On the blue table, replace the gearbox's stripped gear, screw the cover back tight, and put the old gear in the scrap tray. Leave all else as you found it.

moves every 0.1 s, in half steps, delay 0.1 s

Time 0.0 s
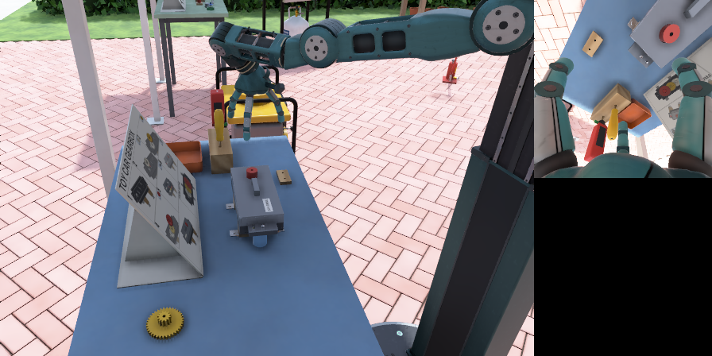C532 R493629522500600500406500465148t500416653i573542653m427542653e534564483

hold
R500494500e500494500
R500482500e500482500
R500466500e500470500
R500452500e500464500
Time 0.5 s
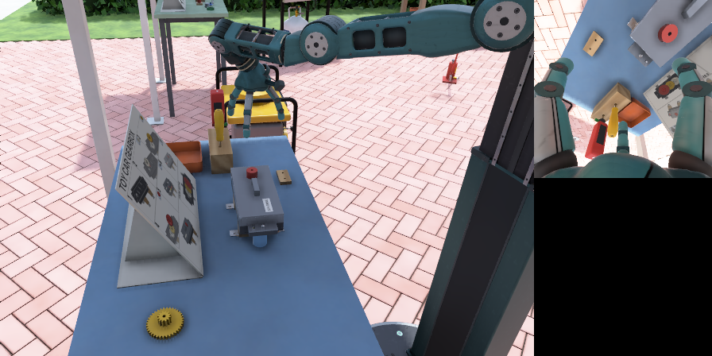C532 R493627523500600500406500465148t500416653i573542653m427542653e534563483

R502450499e500460500
R501454498e500456500
R501458498e500456500
R500460500e500458500
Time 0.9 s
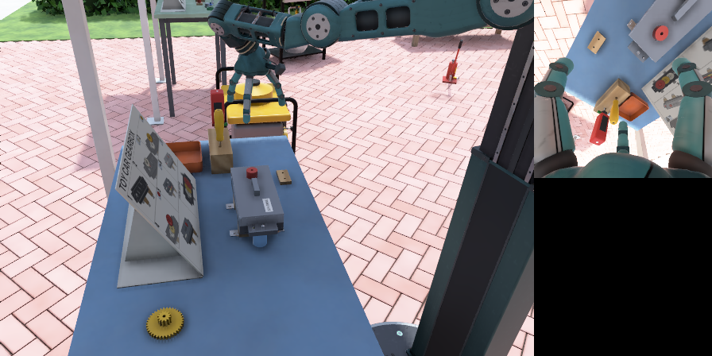C532 R493616523500600500406500465148t500416653i573542653m427542653e534553483

R500466500e500460500
R500478500e500468500
Re502486499
R500500500
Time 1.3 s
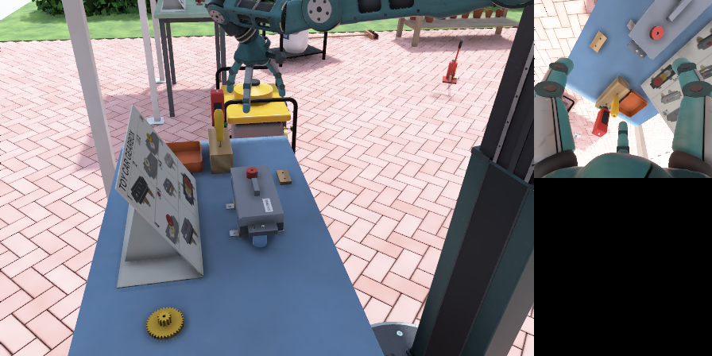C532 R493610522500600500406500465148t500416653i573542653m427542653e534545483

hold
hold
hold
B500500498
B500500492
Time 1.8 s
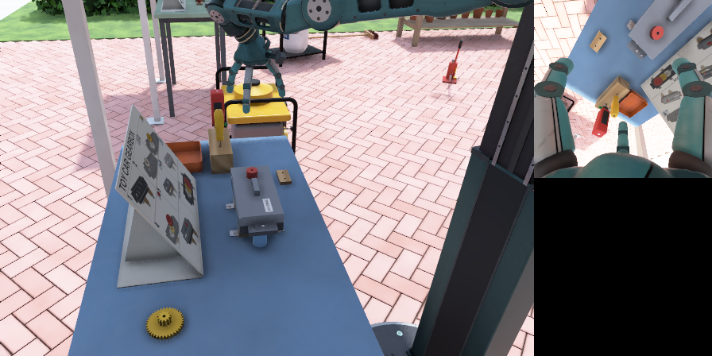C532 R493610523500600500406500465148t500416653i573542653m427542653e534545483

B500500483
B500500474
B500500466
R503500503 B500500458
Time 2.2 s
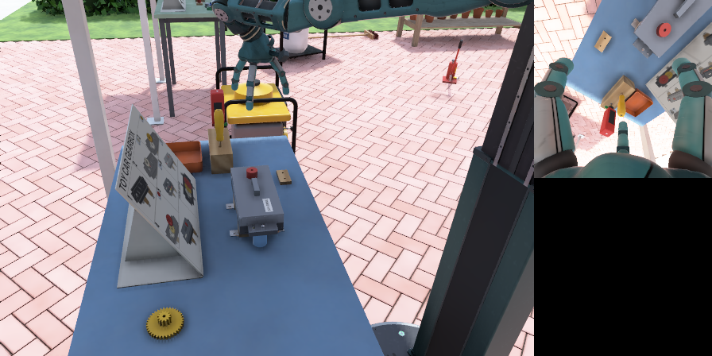C532 R497610528500600500405500469148t500416653i573542653m427542653e535545487

B500500451
B500500444
B500500438
B500500433
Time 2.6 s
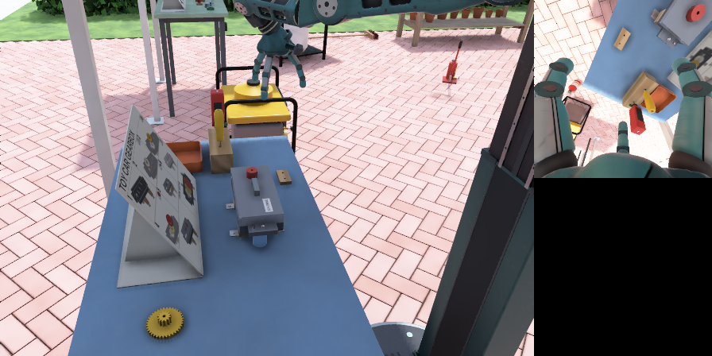C532 R510610546500600500401500483148t500416653i573542653m427542653e542545500

R501500502 B500500429
B500500425
B500500421
B500500419
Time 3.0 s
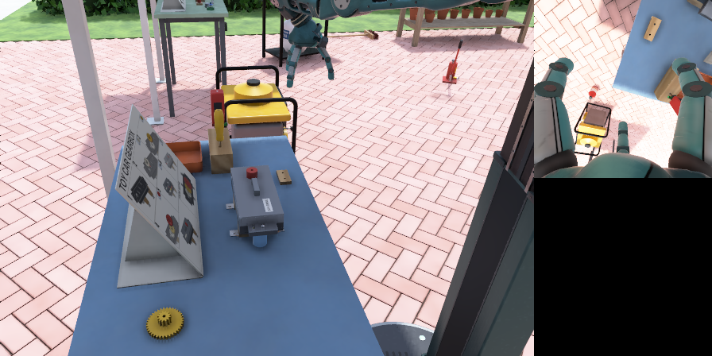C532 R534610569500600500400500505148t500416653i573542653m427542653e555545517

B500500419
B500500419
B500500420
B500500421
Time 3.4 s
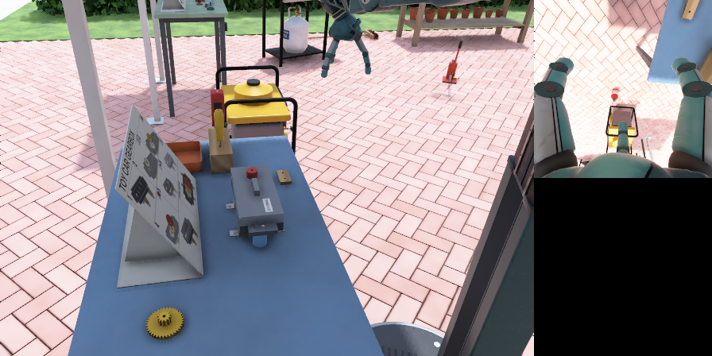C532 R562610585500600500404500526148t500416653i573542653m427542653e574545532

B500500425
B500500429
B500500433
B500500438
